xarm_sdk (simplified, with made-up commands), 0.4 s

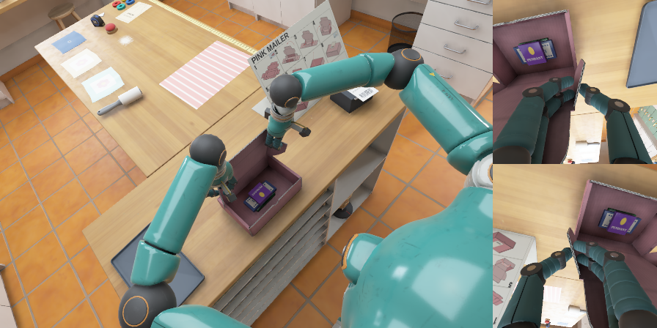R 529 -109 1025, 23 -1 -97, -28 96 -7, 2, tips 0 -11 145, 12 6 146, -12 10 147. L 533 117 1025, 22 1 -98, 19 98 5, 5, tips 0 13 146, 12 -10 147, -12 -7 148. Base. Camera 126 224 1697, 51 -26 -82, -66 -73 -18
right.set_servo_cartesian([529.2, -109.2, 1024.5, -175.7, 12.4, -162.8])
right.set_gripper_position(11)
right.move_thumb(0.0, -10.8, 145.5)
right.move_index(11.5, 5.8, 146.3)
right.move_middle(-11.5, 10.0, 146.9)
left.set_servo_cartesian([532.8, 116.6, 1024.8, 176.9, 12.3, 168.3])
left.set_gripper_position(31)
left.move_thumb(0.0, 13.2, 146.4)
left.move_index(11.5, -9.6, 147.1)
left.move_middle(-11.5, -7.4, 147.7)
base.move(0.0, 0.0, 0.0)

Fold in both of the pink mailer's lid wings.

right.set_servo_cartesian([528.8, -100.5, 1025.3, -179.5, 12.9, -179.5])
right.set_gripper_position(0)
right.move_thumb(0.0, 5.8, 138.2)
right.move_index(11.5, -2.2, 141.7)
right.move_middle(-11.5, -1.0, 142.0)
left.set_servo_cartesian([533.0, 109.2, 1024.5, 179.8, 12.5, 180.9])
left.set_gripper_position(0)
left.move_thumb(0.0, -1.7, 139.6)
left.move_index(11.5, 0.0, 142.8)
left.move_middle(-11.5, 3.9, 142.3)
